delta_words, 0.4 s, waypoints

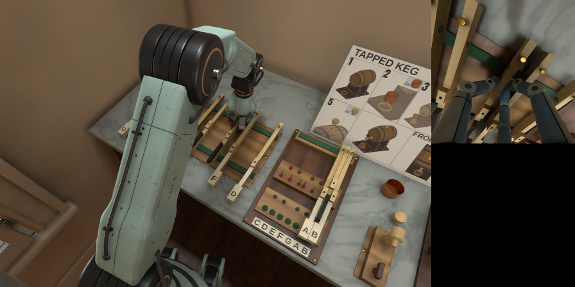R 69 721 556, 0 100 -1, 84 0 -54, 6, tips 0 -15 146, 5 8 143, -6 7 143. Base. Camera 743, -2 84 55, 100 2 0

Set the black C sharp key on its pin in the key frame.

R up 18 open 7t500525485i480483482m517481484 B500500500
